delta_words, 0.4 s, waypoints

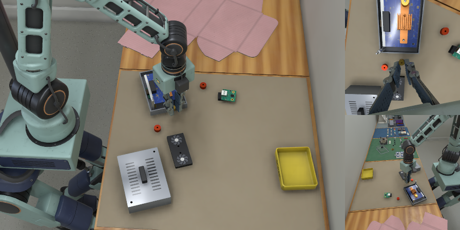R -6 1116 793, 0 100 1, 85 0 53, 14. Base. Camera 1176, -1 82 57, 100 1 0

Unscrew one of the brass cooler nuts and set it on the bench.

R right 4 down 34 near 28 tipnear 1 cw 17 close 14 B499500500
